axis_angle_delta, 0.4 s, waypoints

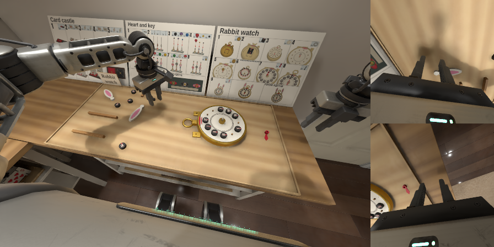R 438 -380 90, 0 0 -100, -20 -98 0, 35. L 481 207 78, 0 -1 -100, -86 50 0, 35. Base. Head 10 53. Camera 113 13 439, 59 10 -80, 17 -98 0

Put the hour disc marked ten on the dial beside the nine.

right position: 0.0 0.0 0.0
left position: 3.0 12.7 -1.1; rotation: 0.01 -0.01 1.00 27.7
base: 0.0 0.0 0.0
